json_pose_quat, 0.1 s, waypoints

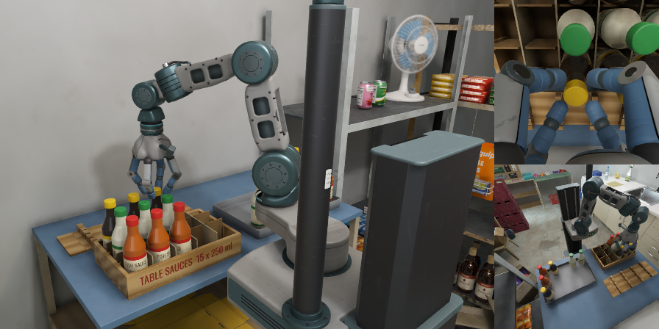R 496 180 188, 1 0 -100, 69 72 1, 39, tips 0 -30 157, 29 0 158, 0 29 157, -29 0 157. Base. Camera -469 641 613, 73 -60 -32, -63 -78 1
{"arm": {"position": [0.496, 0.180, 0.188], "rotation": [0.006, 0.375, 0.927, 0.003], "gripper": 0.039, "thumb": [0.000, -0.030, 0.157], "index": [0.029, 0.000, 0.158], "middle": [0.000, 0.029, 0.157], "ring": [-0.029, 0.000, 0.157]}, "base": [0.000, 0.000, 0.000]}

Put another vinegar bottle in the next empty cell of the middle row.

{"arm": {"position": [0.495, 0.175, 0.225], "rotation": [-0.001, 0.375, 0.927, 0.001], "gripper": 0.040, "thumb": [0.000, -0.029, 0.157]}}
